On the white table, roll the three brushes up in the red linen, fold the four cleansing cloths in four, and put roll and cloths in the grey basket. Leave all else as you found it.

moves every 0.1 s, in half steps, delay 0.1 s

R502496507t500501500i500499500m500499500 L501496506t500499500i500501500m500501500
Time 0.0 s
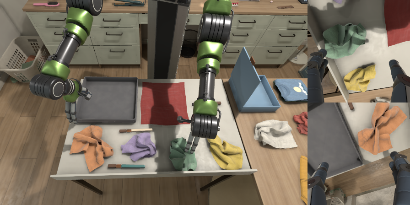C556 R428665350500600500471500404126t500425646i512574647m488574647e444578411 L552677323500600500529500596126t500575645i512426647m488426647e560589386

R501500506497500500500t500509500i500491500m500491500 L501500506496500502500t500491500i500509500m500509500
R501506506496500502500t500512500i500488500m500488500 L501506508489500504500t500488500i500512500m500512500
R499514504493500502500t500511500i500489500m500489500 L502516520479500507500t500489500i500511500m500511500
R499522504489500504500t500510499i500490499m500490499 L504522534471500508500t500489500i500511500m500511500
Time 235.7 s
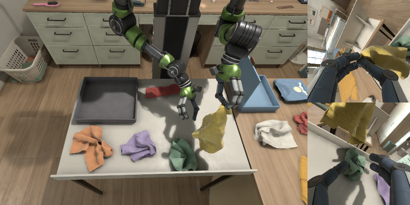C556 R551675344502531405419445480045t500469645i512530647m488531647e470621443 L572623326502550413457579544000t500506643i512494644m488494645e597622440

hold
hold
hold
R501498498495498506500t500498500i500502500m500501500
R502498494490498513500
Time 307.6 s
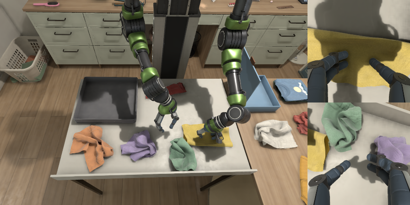C556 R525692338501589454407484467034t500474645i512525646m488525646e483622438 L580710335501600500400501497044t500531645i512470646m488470646e596620415

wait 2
Lt500496500i500504500m500504500
L500504503t500495500i500505500
Lt500495500m500505500
L500504503t500495500i500505500m500505500
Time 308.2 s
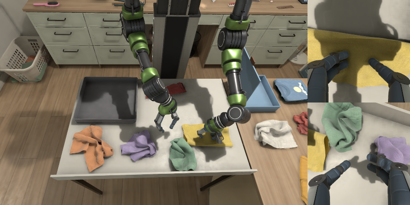C556 R525692338501589454407484467034t500474645i512525646m488525646e483622438 L580710335501600500400500497040t500529646i512472647m488472646e596620415

Lt500495500i500505500
L500502503t500495500i500505500m500504500
Lt500495500i500505500m500504500
L500504503t500495500i500505500m500504500
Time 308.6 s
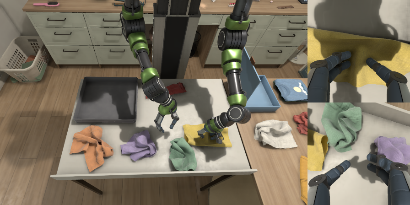C556 R525692338501589454407484467034t500474645i512525646m488525646e483622438 L580710335500600500400500497029t500523646i512477646m488476646e596620415

Lt500495500i500505500m500504500
Lt500495500i500505500m500504500
Lt500495500i500505500m500504500
Lt500494500i500505500m500504500
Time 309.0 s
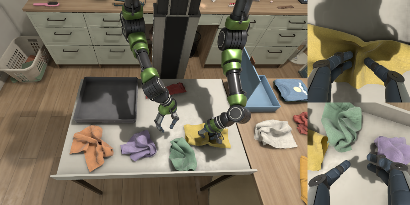C556 R525692338501589454407484467034t500474645i512525646m488525646e483622438 L580710334500600500400500497022t500519646i512480647m488480646e596620415

Lt500494500i500505500m500504500
L500504503t500501500i500505500m500504500
Li500505500m500504500
Lt500503500i500505500m500504500
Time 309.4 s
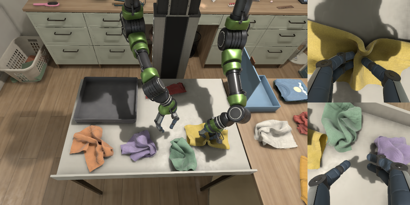C556 R525692338501589454407484467034t500474645i512525646m488525646e483622438 L580710334500600499400500497014t500516645i512485647m488485646e596620415

L499502504i500505500m500504500
Li500505500m500504500
L499504504i500505500m500504500
Li500505500m500505500
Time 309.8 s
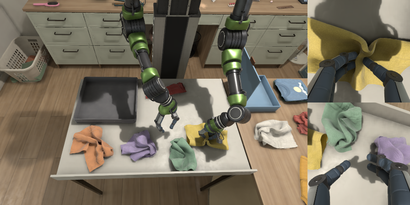C556 R525692338501589454407484467034t500474645i512525646m488525646e483622438 L580710335501600499400501497011t500517646i512490647m488488646e596620415

Li500505500
Li500506500m500505500
Li500506500m500505500
Li500506500m500505500
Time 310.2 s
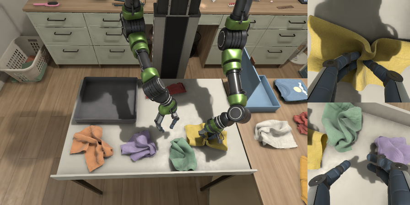C556 R525692338501589454407484467034t500474645i512525646m488525646e483622438 L580710335501600499400501497008t500518646i512494647m488491647e596620415

Li500506500m500505500
Lm500505500
L498504503i500500499m500505500
Lt500493498i500505498m500504498
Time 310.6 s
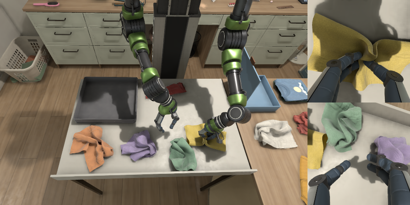C556 R525692338501589454407484467034t500474645i512525646m488525646e483622438 L580709334500600499400500497004t500519646i512498647m488496647e596620415

Lt500487495i500509495m500507496
Lt500483493i500513494m500510494
hold
hold
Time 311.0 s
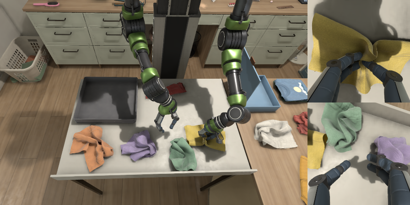C556 R525692338501589454407484467034t500474645i512525646m488525646e483622438 L580710335500600500400500497000t500515645i512499646m488498645e596620415

hold
L500504503
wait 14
L500492503
L500482503
L499464502
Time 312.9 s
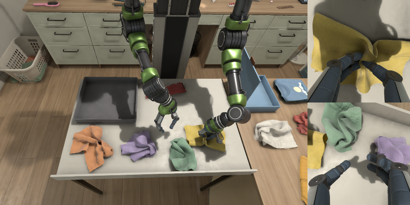C556 R525692338501589454407484467034t500474645i512525646m488525646e483622438 L580709335500600500400500497000t500515644i512499646m488498645e596620415

L499450502
L498442503
L498438503
L498438503
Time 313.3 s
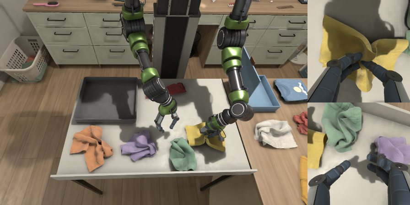C556 R525692338501589454407484467034t500474645i512525646m488525646e483622438 L580701335500600499400500497000t500515644i512499646m488498645e596621419

L499438502
L500438503497502500500
L503438502493504499500
L505438504487506500500
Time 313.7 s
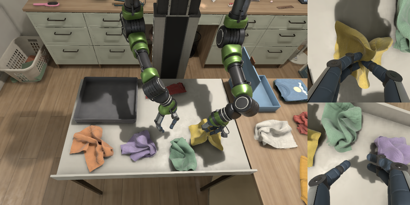C556 R525692338501589454407484467034t500474645i512525646m488525646e483622438 L580691335500600498400500498000t500515644i512499646m488498645e596622422

L505438504484506500500
L505440507480510499500
L508442506477512497500
L512456507475518496500
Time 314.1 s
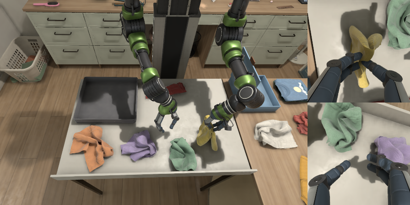C556 R525692338501589454407484467034t500474645i512525646m488525646e483622438 L581681335500599488400501503000t500515644i512499646m488498645e596622428

L516470505475522493500
L521482506478526493500
L521488506479530491500
L522492507482530491500
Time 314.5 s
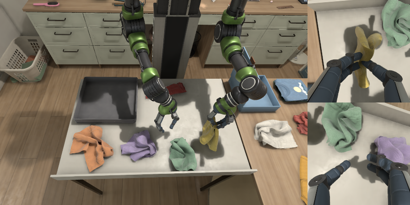C556 R525692338501589454407484467034t500474645i512525646m488525646e483622438 L583677335501597476401505514000t500515644i512499647m488498645e596623432

L521492506483532489500
L522494507484530488500
L522494507484532488500
L522496507484532488500
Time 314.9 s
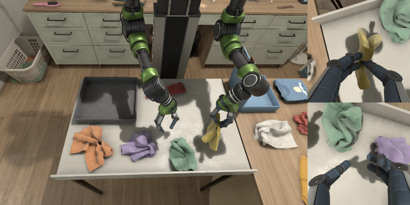C556 R525692338501589454407484467034t500474645i512525646m488525646e483622438 L587676336502594465406514532000t500515644i512499647m488498645e596623436

L521496506487532487500
L522496505487532487500
L522496505488532486500
L522498507488532486500
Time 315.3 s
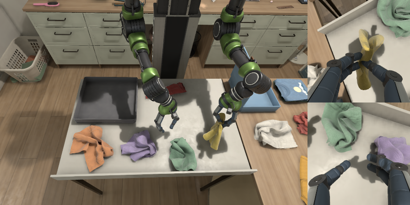C556 R525692338501589454407484467034t500474645i512525646m488525646e483622438 L591675336502591458415524547000t500515644i512499647m488498645e596623438

L521498506490532484500
L521498506490532484500
L521498506491530483500
L519498508491530483500
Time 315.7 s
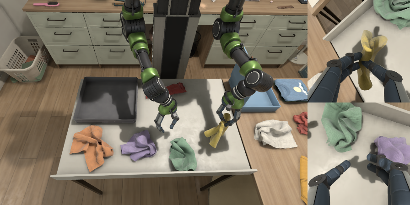C556 R525692338501589454407484467034t500474645i512525646m488525646e483622438 L594675337501588452427534560000t500515644i512499647m488498645e595622439

L517498508492530481500
L517500508495532481500
L517500508495530481500
L517502508493530479500
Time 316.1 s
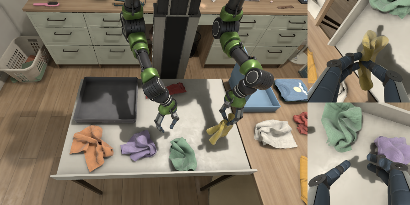C556 R525692338501589454407484467034t500474645i512525646m488525646e483622438 L597675338502586448443543570000t500515644i512499647m488498645e595622440

L514502508493530479500
L514502508493530479500
L514502508493530479500
L514502508492530481500
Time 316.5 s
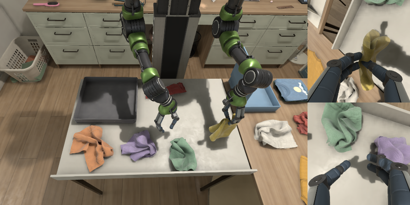C556 R525692338501589454407484467034t500474645i512525646m488525646e483622438 L600675339502583445461551576000t500515644i512499647m488498645e595622442

L513504510493530479500
L513504510493530479500
L511504509493530479500
L510504510493528479500
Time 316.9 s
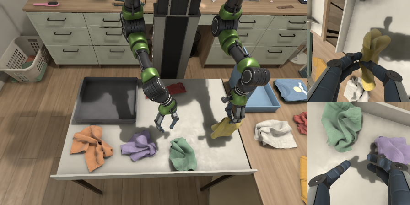C556 R525692338501589454407484467034t500474645i512525646m488525646e483622438 L602676340502581442478557579000t500514644i512499647m488498645e595622444

L508504509495524481500
L507504508495520483500
L503504505497514488500
hold
